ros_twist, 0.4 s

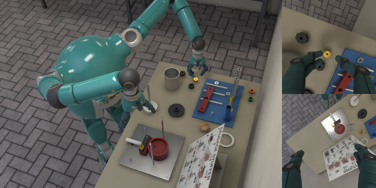R 501 -66 451, 0 0 -100, 0 100 0, 126, tips 0 -75 146, 12 74 147, -12 74 147. L 231 530 59, 0 1 -100, 70 71 0, 32, tips 0 25 145, 12 -24 147, -12 -24 146. Base. Camera 1136 -407 1463, -55 33 -77, 60 79 -10

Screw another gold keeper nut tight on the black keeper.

right_twist: {linear: {x: 0.000, y: 0.000, z: 0.000}, angular: {x: 0.00, y: 0.00, z: 0.00}}
right_gripper: {position: 0.126}
right_thumb: {thumb_x: 0.000, thumb_y: 0.000, thumb_z: 0.000}
right_index: {index_x: 0.000, index_y: 0.000, index_z: 0.000}
right_middle: {middle_x: 0.000, middle_y: 0.000, middle_z: 0.000}
left_twist: {linear: {x: 0.006, y: -0.012, z: -0.076}, angular: {x: 0.00, y: 0.00, z: 0.00}}
left_gripper: {position: 0.032}
left_thumb: {thumb_x: 0.000, thumb_y: 0.000, thumb_z: 0.000}
left_index: {index_x: 0.000, index_y: 0.000, index_z: 0.000}
left_middle: {middle_x: 0.000, middle_y: 0.000, middle_z: 0.000}
cmd_vel: {linear: {x: 0.000, y: 0.000}, angular: {z: 0.000}}
